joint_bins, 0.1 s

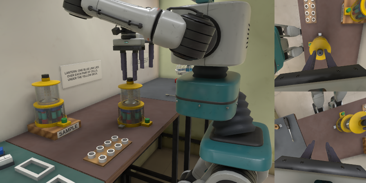R joints 122 50 -106 112 -68 91 85, 402 -219 233, 0 0 -100, 43 90 0, 48. L joints 110 14 -94 102 -70 87 2, 373 1 208, 0 0 -100, 99 10 0, 37. Torso joints 307. Base. Camera -83 740 367, 48 -84 -25, -87 -49 -2

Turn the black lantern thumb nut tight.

128 128 128 128 128 128 128 96 133 127 122 127 132 123 167 73 128 128 128 128
